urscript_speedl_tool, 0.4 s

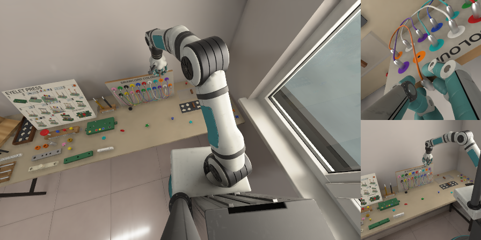R -139 564 676, -6 98 21, -25 -22 94, 38, tips 0 28 100, 16 -5 147, 16 21 146, -16 21 147, -16 -5 147. Base. Camera 837, 0 88 48, 100 0 0

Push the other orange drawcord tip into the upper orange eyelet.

speedl(in_tool([0.001, -0.002, 0.006, -0.20, 0.00, 0.00]), a=5)
rq_move(193)
set_thumb([0.000, 0.000, 0.000])
set_index([0.000, 0.000, 0.000])
set_middle([0.000, 0.000, 0.000])
set_ring([0.000, 0.000, 0.000])
set_little([0.000, 0.000, 0.000])
set_base([0.000, 0.000, 0.000])
